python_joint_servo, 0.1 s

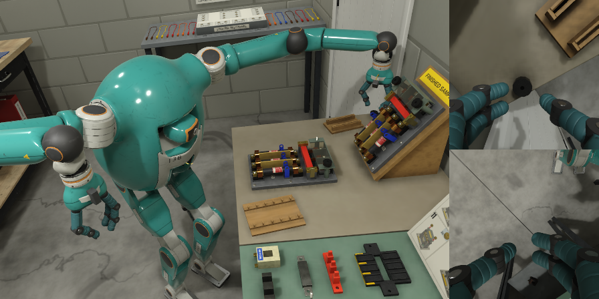R joints 105 121 -65 126 116 -95 -60, 331 -405 173, 0 0 -100, -5 100 0, 17, tips 0 -17 145, 12 16 146, -12 16 147. L joints 86 85 -62 49 95 -91 -5, 524 617 49, -1 0 -100, -99 -16 1, 34, tips 0 26 145, 12 -25 146, -12 -25 146. Torso joints 409. Base. Camera 965 -595 772, -59 56 -59, 74 66 -11
right.servo_j([1.836, 2.111, -1.142, 2.191, 2.018, -1.659, -1.055])
right.gripper.move(0.017)
right.move_thumb(0.000, -0.017, 0.145)
right.move_index(0.012, 0.016, 0.146)
right.move_middle(-0.012, 0.016, 0.147)
left.servo_j([1.497, 1.483, -1.075, 0.856, 1.662, -1.586, -0.091])
left.gripper.move(0.034)
left.move_thumb(0.000, 0.026, 0.145)
left.move_index(0.012, -0.025, 0.146)
left.move_middle(-0.012, -0.025, 0.146)
torso.move(0.409)
base.move(0.000, 0.000, 0.000)

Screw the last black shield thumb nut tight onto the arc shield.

right.gripper.move(0.016)
left.servo_j([1.493, 1.479, -1.075, 0.854, 1.662, -1.582, -0.091])
